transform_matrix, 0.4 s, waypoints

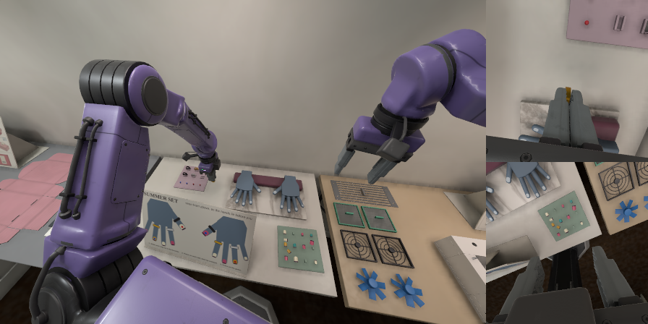R 446 -111 420, -1 0 -100, 0 -100 0, 60. L 488 342 119, 0 0 -100, 98 19 0, 5. Base. Camera 123 31 706, 63 27 -73, 40 -92 0
right matrix: 1.000 -0.002 -0.006 0.446 -0.002 -1.000 0.000 -0.111 -0.006 0.000 -1.000 0.420; gripper: 0.060
left matrix: -0.189 0.982 0.001 0.488 0.982 0.189 0.003 0.342 0.003 0.002 -1.000 0.119; gripper: 0.005
base: 0.000 0.000 0.000

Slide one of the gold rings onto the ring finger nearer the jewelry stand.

right matrix: 1.000 -0.002 -0.005 0.446 -0.002 -1.000 0.001 -0.111 -0.005 -0.001 -1.000 0.420
left matrix: -0.109 0.994 -0.002 0.426 0.994 0.109 -0.001 0.204 -0.001 -0.002 -1.000 0.100; gripper: 0.000
